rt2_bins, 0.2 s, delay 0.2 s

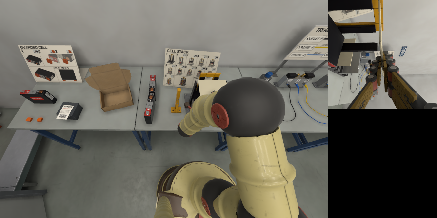R 528 -8 294, 85 -53 -1, 1 1 100, 2. Base. Camera 41 204 895, 50 9 -86, 17 -98 0

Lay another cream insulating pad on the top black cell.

0 128 126 120 128 127 126 254 128 128 128
